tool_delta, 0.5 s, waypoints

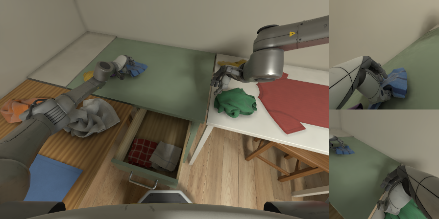R 220 440 442, -26 97 2, 8 0 100, 34, tips 14 25 134, 25 76 135, 7 76 135, -11 76 131. L -215 571 749, 20 86 48, -32 52 -79, 34, tips 15 -27 134, 25 -77 135, 6 -77 135, -11 -76 131. Base. Head 0 53. Camera 1379, 0 80 59, 100 0 0

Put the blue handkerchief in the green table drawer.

R500500500500500500501t500500500i500501500m500500501r500499500 L503499497500500500483t502492500i500509500m500510500r500510500 B500500500 E500500
